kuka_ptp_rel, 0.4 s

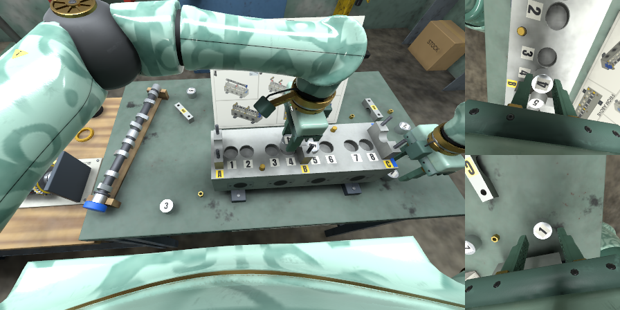R joints 72 94 -88 116 -122 81 91, 336 -473 56, -1 0 -100, -100 0 1, 50. L joints 101 -14 -95 80 125 -102 36, 381 -151 157, 0 0 -100, 100 1 0, 34. Torso joints 302. Base. Head -3 61. Camera 146 -4 520, 48 -3 -87, -6 -100 0

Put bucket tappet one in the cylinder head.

R: PTP_REL {A1 -0.66, A2 -0.32, A3 -0.55, A4 -0.47, A5 0.01, A6 -1.38, A7 0.53}
L: PTP_REL {A1 -0.28, A2 -1.07, A3 0.00, A4 -1.95, A5 0.41, A6 -0.49, A7 -0.91}
L: GRIP(0.0)
